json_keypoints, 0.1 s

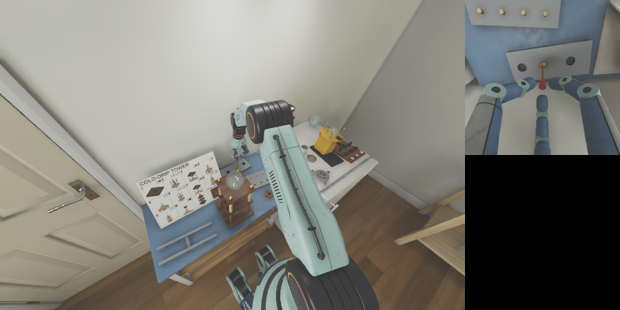R 563 -198 136, 0 0 -100, 59 81 0, 23, tips 0 -20 147, 17 10 146, -17 9 146. Base. Camera 44 167 811, 58 -37 -73, -54 -84 0
{"arm": {"points": [562.6, -198.6, 256.0, 550.5, -216.0, 136.0, 575.9, -180.8, 136.1], "thumb": [0.0, -19.9, 146.8], "index": [16.9, 9.6, 146.2], "middle": [-17.3, 9.4, 146.3]}, "base": [0.0, 0.0, 0.000]}

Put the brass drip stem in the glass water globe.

{"arm": {"points": [562.7, -198.6, 243.9, 550.5, -216.2, 123.8, 576.1, -180.8, 124.0], "index": [17.2, 9.8, 146.3], "middle": [-17.3, 9.5, 146.2]}, "base": [-0.1, 0.2, 0.000]}
